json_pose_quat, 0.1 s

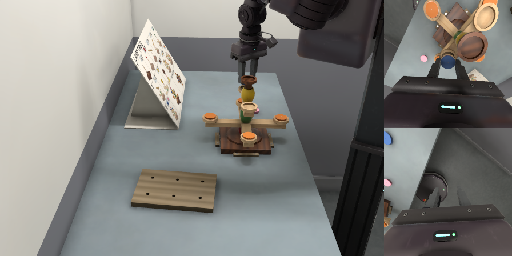R 215 -430 172, 0 0 -100, -42 -91 0, 43. L 306 1 201, 0 0 -100, 42 91 0, 36. Base. Camera -190 1173 764, 44 -74 -51, -86 -52 1
{"right": {"position": [0.215, -0.430, 0.172], "rotation": [0.001, -0.976, 0.216, 0.001], "gripper": 0.043}, "left": {"position": [0.306, 0.001, 0.201], "rotation": [0.001, 0.216, 0.976, 0.002], "gripper": 0.036}, "base": [0.000, 0.000, 0.000]}

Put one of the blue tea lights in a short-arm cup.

{"right": {"position": [0.214, -0.429, 0.172]}, "left": {"position": [0.306, 0.001, 0.195], "gripper": 0.032}}
